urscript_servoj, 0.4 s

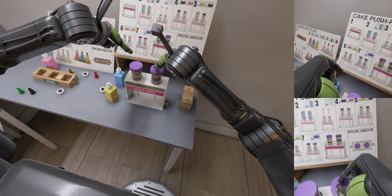R joints 57 6 -57 103 17 -89 102, 532 97 1028, 23 59 -77, 92 -38 -2, 0, tips 16 37 122, 17 53 123, 6 43 73, -10 40 65, -22 39 58. L joints 83 61 -69 126 48 -84 119, 520 224 1104, 44 -43 -79, -71 -71 -1, 46, tips 15 -5 125, 15 -88 125, 6 -44 74, -10 -40 66, -21 -40 59. Torso joints 432. Base. Head 15 52. Camera 95 22 1393, 59 16 -79, 26 -96 0
servoj([1.0022, 0.1102, -0.9925, 1.7951, 0.2995, -1.5610, 1.7888]) # right
rq_move(255) # right
set_thumb([0.016, 0.037, 0.122]) # right
set_index([0.017, 0.053, 0.123]) # right
set_middle([0.006, 0.043, 0.073]) # right
set_ring([-0.010, 0.040, 0.065]) # right
set_little([-0.022, 0.039, 0.058]) # right
servoj([1.4471, 1.0658, -1.2050, 2.1907, 0.8360, -1.4679, 2.0783]) # left
rq_move(134) # left
set_thumb([0.015, -0.005, 0.125]) # left
set_index([0.015, -0.088, 0.125]) # left
set_middle([0.006, -0.044, 0.074]) # left
set_ring([-0.010, -0.040, 0.066]) # left
set_little([-0.021, -0.040, 0.059]) # left
set_torso([0.432])
set_base([0.000, 0.000, 0.0000])
set_head([0.2680, 0.9156])

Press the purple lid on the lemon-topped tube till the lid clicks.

servoj([1.0000, 0.1111, -0.9934, 1.7939, 0.2976, -1.5575, 1.7887]) # right
rq_move(234) # right
set_thumb([0.015, 0.030, 0.125]) # right
set_index([0.015, 0.064, 0.126]) # right
set_middle([0.006, 0.043, 0.074]) # right
set_ring([-0.010, 0.040, 0.067]) # right
set_little([-0.021, 0.039, 0.059]) # right
set_index([0.015, -0.089, 0.125]) # left
set_middle([0.006, -0.043, 0.074]) # left
set_ring([-0.010, -0.040, 0.065]) # left
set_base([0.000, 0.000, 0.0002])
set_head([0.2705, 0.9141])
